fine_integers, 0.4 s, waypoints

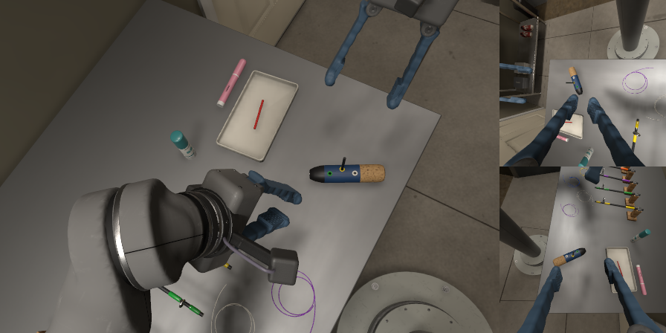R 510 -142 1057, -4 55 -83, 88 42 24, 84. L 464 81 1081, -8 -51 -86, -16 86 -49, 20. Camera 352 144 1579, 34 -14 -93, -69 -71 -15
51038,-14209,105713,-13814,-23551,-6798,8400,46351,8107,108069,2055,-29069,7879,2006

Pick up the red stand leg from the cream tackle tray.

58786,-10539,102016,-19420,-18099,-5067,8400,49325,6944,105968,3931,-26135,11746,2006
